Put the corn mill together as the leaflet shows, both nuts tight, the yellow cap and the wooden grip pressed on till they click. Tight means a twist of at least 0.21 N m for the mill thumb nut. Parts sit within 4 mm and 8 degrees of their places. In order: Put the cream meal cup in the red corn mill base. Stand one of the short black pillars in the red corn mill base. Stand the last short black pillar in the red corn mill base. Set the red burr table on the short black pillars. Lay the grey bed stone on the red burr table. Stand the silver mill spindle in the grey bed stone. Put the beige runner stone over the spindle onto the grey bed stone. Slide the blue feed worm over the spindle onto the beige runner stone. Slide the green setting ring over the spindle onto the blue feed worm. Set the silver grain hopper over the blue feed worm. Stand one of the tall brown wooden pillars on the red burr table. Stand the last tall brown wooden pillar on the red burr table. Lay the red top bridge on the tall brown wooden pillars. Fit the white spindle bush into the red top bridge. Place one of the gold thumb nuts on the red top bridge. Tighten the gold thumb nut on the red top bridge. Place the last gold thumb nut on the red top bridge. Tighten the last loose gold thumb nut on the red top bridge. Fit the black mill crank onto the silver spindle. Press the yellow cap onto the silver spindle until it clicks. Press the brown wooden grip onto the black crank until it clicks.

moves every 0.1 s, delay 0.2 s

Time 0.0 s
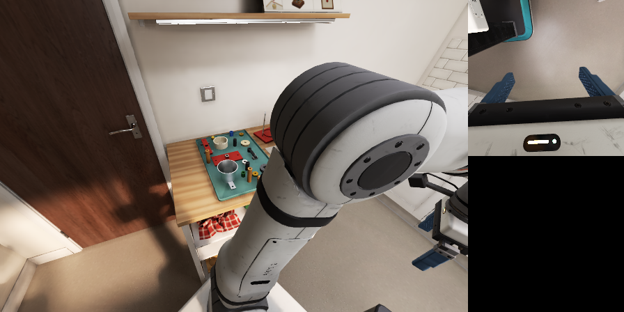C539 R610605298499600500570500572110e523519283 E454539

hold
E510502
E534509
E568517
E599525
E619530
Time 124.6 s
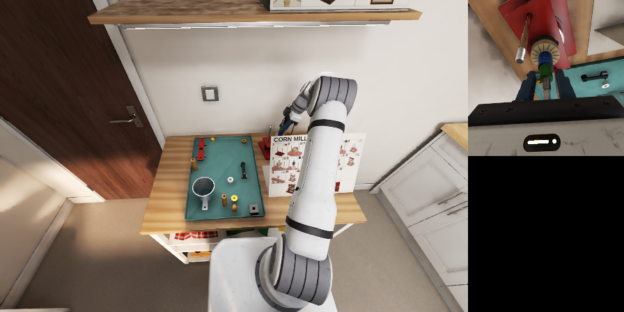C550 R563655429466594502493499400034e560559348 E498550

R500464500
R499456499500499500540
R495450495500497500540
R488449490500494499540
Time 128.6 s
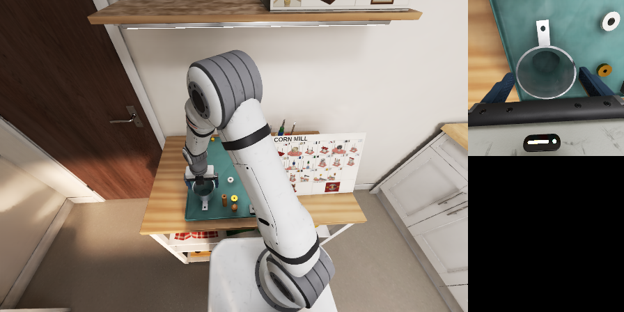C550 R466674352500600500600500507110e497535315 E498550

hold
R500500500500501500460
R500500500500501500460
R500500500500500500460
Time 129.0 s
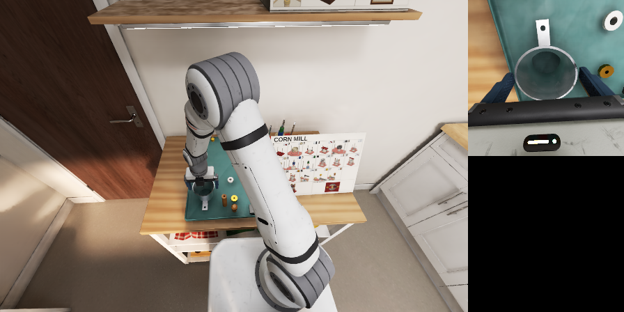C550 R466675352500600500600500506110e496536316 E498550

R500499500500500500460
R500499500500500500490
R500499500500500500490
R500500500500500500490
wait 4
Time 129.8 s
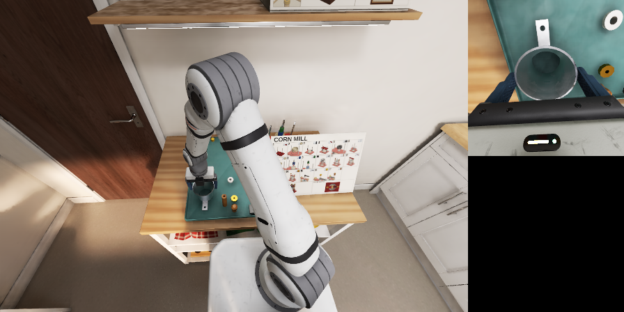C550 R466675352500600500600500506100e496536317 E498550

R506489504500502500500
R513478510500505500500
R524470517500509500500
R531468522500513500500
R535467526500515500500
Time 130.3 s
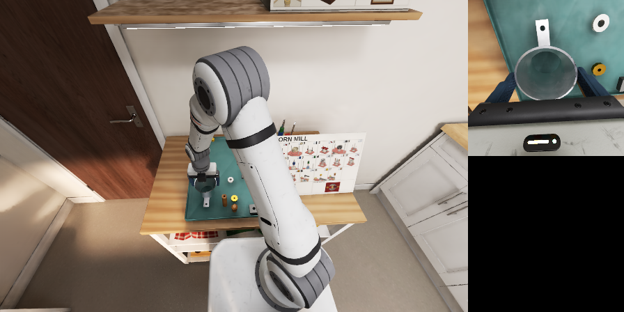C550 R470670355500600499600500501100e499534315 E498550

R537467527500515500500
R538468527500515499500
R538468527500515499500
R537467528500515499500
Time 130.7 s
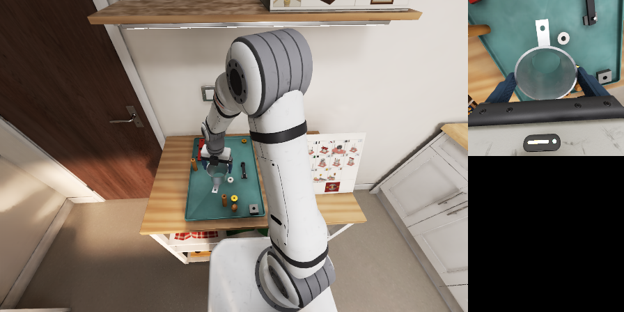C550 R485656366500600499598500480100e511527312 E498550

R537467528501516500500
R537468527501516500500
R538468527500515499500
R538467527500515499500
